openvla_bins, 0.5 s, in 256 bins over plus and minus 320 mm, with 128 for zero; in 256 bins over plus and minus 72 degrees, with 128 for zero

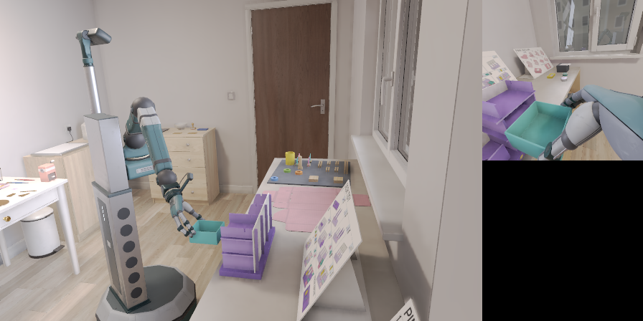R -157 232 1178, 72 69 -1, -24 24 -94, 88, tips 15 -9 124, 21 95 127, 4 94 125. Base. Camera 669, -5 -96 -28

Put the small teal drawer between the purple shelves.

136 131 120 128 128 127 194 128 128 128 128 128 128 128 128 128 128 128 128
